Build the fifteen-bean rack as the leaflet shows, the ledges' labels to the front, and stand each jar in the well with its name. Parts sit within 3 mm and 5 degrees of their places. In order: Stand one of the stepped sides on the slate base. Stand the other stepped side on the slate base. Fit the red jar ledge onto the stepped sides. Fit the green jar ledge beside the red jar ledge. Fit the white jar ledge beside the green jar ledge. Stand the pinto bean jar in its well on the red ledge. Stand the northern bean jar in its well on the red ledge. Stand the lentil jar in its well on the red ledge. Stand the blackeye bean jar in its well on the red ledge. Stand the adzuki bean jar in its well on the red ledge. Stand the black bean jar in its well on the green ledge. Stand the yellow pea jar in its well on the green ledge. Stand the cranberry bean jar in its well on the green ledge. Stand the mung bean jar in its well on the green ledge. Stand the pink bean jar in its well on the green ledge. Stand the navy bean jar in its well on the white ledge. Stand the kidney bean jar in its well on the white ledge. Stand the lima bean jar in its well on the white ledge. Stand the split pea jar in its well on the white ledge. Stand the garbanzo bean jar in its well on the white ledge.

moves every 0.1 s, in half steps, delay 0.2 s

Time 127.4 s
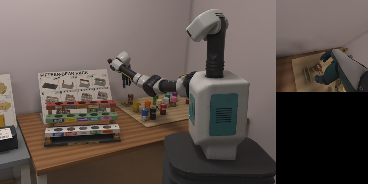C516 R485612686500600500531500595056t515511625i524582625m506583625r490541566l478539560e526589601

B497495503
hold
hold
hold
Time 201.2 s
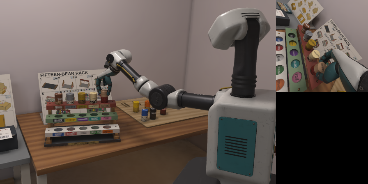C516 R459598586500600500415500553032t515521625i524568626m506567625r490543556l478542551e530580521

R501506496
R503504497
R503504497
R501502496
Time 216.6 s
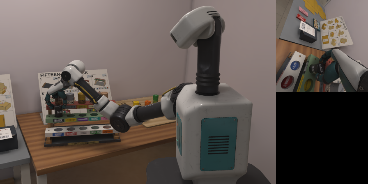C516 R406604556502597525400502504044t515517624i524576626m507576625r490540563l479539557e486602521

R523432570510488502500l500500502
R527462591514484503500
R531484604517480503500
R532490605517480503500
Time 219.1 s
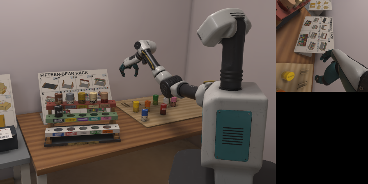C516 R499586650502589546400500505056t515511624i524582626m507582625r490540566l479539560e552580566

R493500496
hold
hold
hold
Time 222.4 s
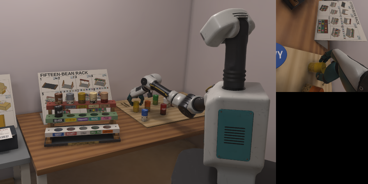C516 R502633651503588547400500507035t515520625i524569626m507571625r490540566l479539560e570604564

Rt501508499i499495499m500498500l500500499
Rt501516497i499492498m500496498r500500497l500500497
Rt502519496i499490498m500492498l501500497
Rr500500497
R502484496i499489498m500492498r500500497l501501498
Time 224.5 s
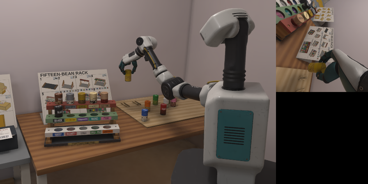C516 R484579631492588547402500483032t515522624i524568626m507569625r490543556l478542551e545582562

R426494408498470499500
R425494409498470499500
R424494408500468500500
R425496409500468500500
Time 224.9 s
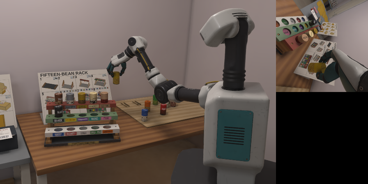C516 R468579612483588544407501462032t515522624i524568626m507569625r490543556l478542551e536584555

R425494409499470502500
R425494409499470502500
R425494411500470500500
R425494411500470500500
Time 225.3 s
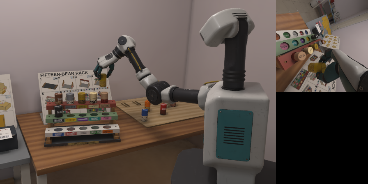C516 R452579594474588539418500443032t515522624i524568626m507569625r490543556l478542551e526583547

R425494409500470500500
R425494409500470500500
R425494409500470500500
R428504413499470502500t503519496
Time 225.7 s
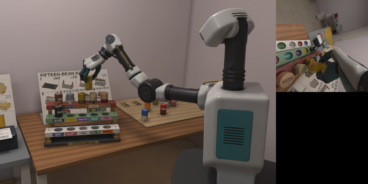C516 R436579576467589532432501427032t515522624i524568626m507569625r490543556l478542551e517576537

R433524420499472502500
R452554441500480500500
R478586468
R497600489
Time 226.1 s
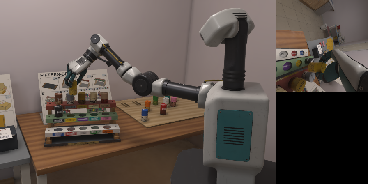C516 R422584560461589525447501415032t516522625i524568626m507569625r490543556l478542551e511568528

R503590499
R504564500
R505542496
R503522495
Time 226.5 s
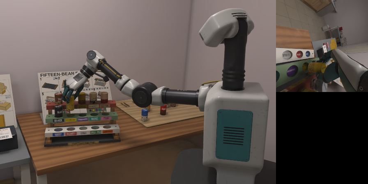C516 R421603560461589525447501415032t516522625i524568626m507569625r490543556l478542551e513582528

R503508495
hold
R504496497
Rt501518495m499492497
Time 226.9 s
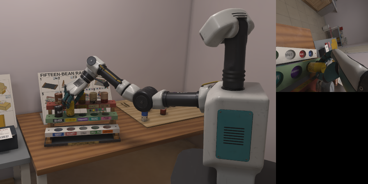C516 R421606559461589525447501415032t516522625i524568626m507569625r490543556l478542551e513585528

hold
hold
hold
R504496497
hold
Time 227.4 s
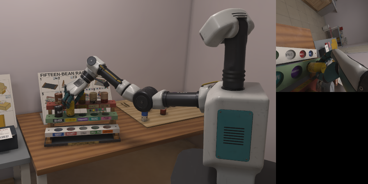C516 R422606560461589525447501415032t516522624i524568626m506569625r490543556l478542551e513585528

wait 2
Rt500518496i499490498m500493498
R502500496
R502504496501498503500
R503506495
R502506496
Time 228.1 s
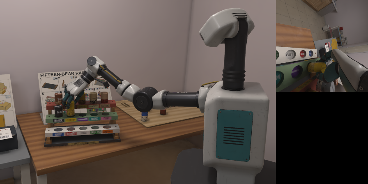C516 R422607559460588525448500415032t515522624i524568626m506569625r490543556l478542551e513586528

R502504496
R502506496
R504506497
R504506497
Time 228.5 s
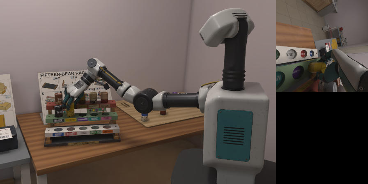C516 R421609559460588525448500415032t515522624i524568626m506570625r490543556l478542551e514587528

R504504497
R502504496
R502504496
R502504496
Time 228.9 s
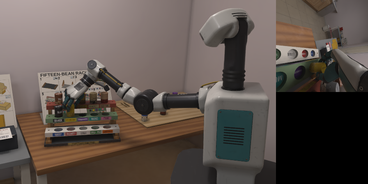C516 R422611560460588525448500415032t515522624i524568626m506570625r490543556l478542551e514589528

R502502496
hold
hold
Rt501509499i499495499m500496499
Rt501500500i500501500m500499500
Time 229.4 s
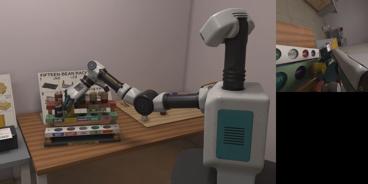C516 R421612559459588525448500415032t514522624i524568626m506570625r490543556l478542551e514589528

Rt500498500i500502500m500502500
Rt500497500i500505500m500505500
Rt500495500i500510500m500507500r500499502l500499502
Rt501496500i500507500r500497503l500499504
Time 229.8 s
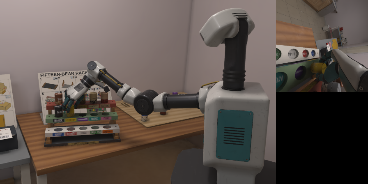C516 R421612560460588525448500415037t514519624i524570626m506572625r490543556l478542551e514589528

Rt501499500m500502500r500499505l500499503
Ri500500499r500499503l501498503
R504484497r500501504l501498503
R504466497t500501500i499499500r500500504l501499503
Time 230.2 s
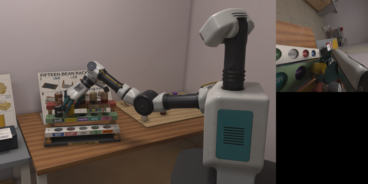C516 R421612559460588525448500415046t515516624i524577626m506577625r490541560l478540555e514589528

R504436497
R503408499500502500500l500500502
R506396514500508500500t500494500i500506500m500506500r500500502
R515408540501518498500
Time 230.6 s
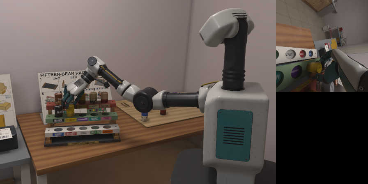C516 R421601560460588525448500415044t515517624i523576626m506576625r490541564l479539558e513583528

R525434569501528498500t500495500r500499501
R532462591500536500500r500499501
R533482601500538500500
R534488603500540500500
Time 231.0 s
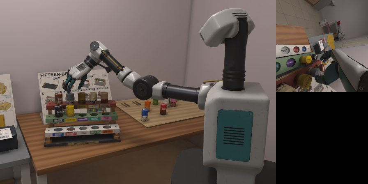C516 R425587573465588532433501425056t515511624i524582626m506582625r490540566l478539559e514572532

R531488588500536500500
R525490565502528501500
R517492541502518501500
R510494516
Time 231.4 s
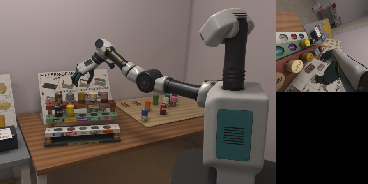C516 R431586592474589538417500444056t515511624i524582626m506582625r490540566l478539559e517565538

hold
hold
hold
hold
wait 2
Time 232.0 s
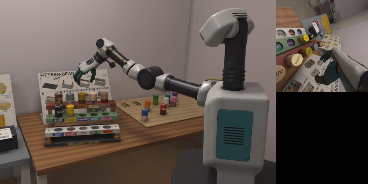C516 R432586595476588540415500447056t515511624i524582626m506582625r490540566l478539559e517563538

hold
B500498497
B502492488
B504483475
R505500503 B505473463
B506465451
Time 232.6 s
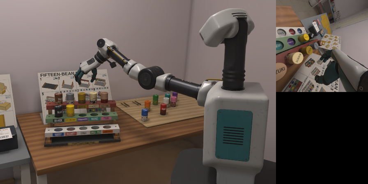C516 R436585600477588541414501449056t515511624i524582626m506582625r490540566l478539559e521563544

B507459441
B507454434
B508450429
B508448427
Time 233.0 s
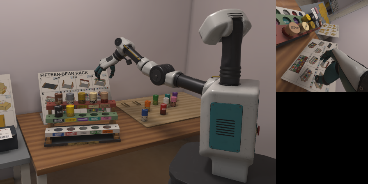C516 R465586638483589544407501463056t515511624i524582626m506582625r490540566l478539559e543564570

B508447425
B508449427
B508451430
B507456438
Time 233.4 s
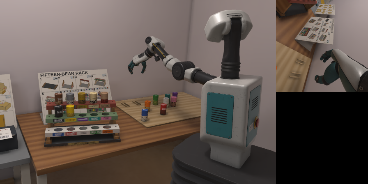C516 R515586681493589546401500485056t515511624i524582626m506582625r490540566l478539559e576564598

B506463447
B505470457
B504478468
B502487481
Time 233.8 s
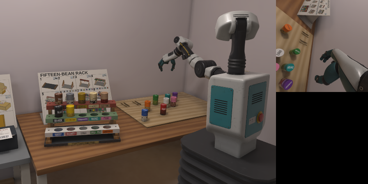C516 R563586708501589546400500503056t515511624i524582626m506582625r490540566l478539559e604564613

hold
hold
hold
hold
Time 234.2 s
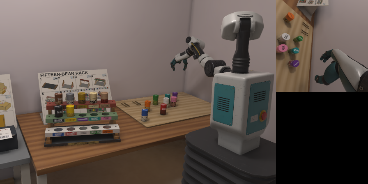C516 R575586712504589546400500508056t515511624i524582626m506582625r490540566l478539559e610564616

hold
hold
hold
hold
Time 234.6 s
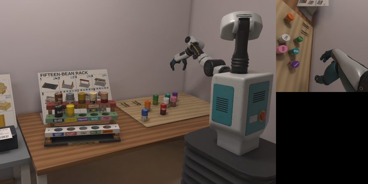C516 R575586712504589546400500508056t515511624i524582626m506582625r490540566l478539559e610564616

R499496492
hold
hold
R499522494
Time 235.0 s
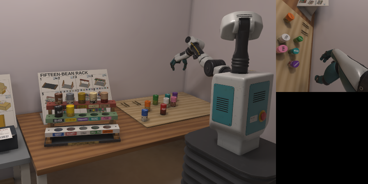C516 R575586712504588546400500508056t515511624i524582626m506582625r490540566l478539559e610564616

R495550495
R493584495
R493600497
R493612497502498500500
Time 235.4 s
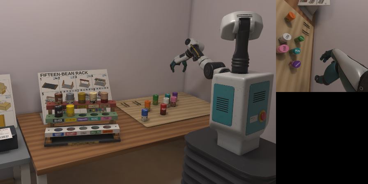C516 R575593712504588546400500508056t515511624i524582626m506582625r490540566l478539559e610573616

R493608497
R493588495
R495564495
R497532496
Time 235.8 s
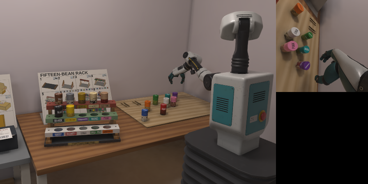C516 R573616712504588547400501507056t515511624i524582626m506582625r490540566l478539559e611586614

R499510496
hold
hold
hold
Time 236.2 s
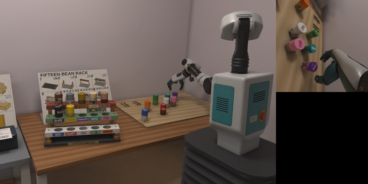C516 R573623712504588547400500507056t515511624i524582626m506582625r490540566l478539559e611588614

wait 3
R499494496
hold
hold
R501496494
hold
